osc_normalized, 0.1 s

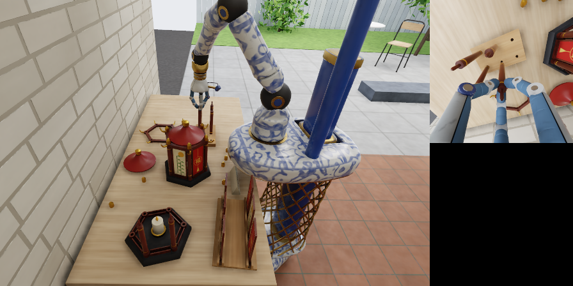R 307 -292 183, -1 -1 -100, 87 50 -1, 10, tips 0 -13 146, 12 7 146, -11 6 145. Base. Camera 439 778 765, -16 -79 -60, -98 17 4

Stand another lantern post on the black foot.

[0.028, 0.042, 0.015, 0.000, 0.000, 0.000, 1.00, 0.000, 0.000, 0.000, 0.000, 0.000, 0.000, 0.000, 0.000, 0.000, 0.000, 0.000, 0.000]
